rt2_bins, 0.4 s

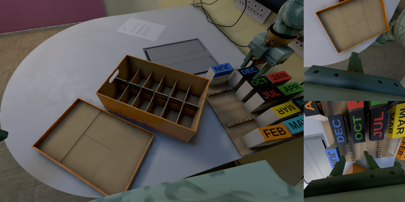R 457 -458 171, 0 1 -100, -98 -18 0, 56. L 338 325 224, -8 -25 -97, -95 -27 14, 0. Base. Head -11 57. Camera 161 -14 544, 53 -11 -84, -20 -98 0

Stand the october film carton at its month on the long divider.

0 118 80 105 128 128 113 125 128 128 128 128 128 128 255 128 128 128 128 128
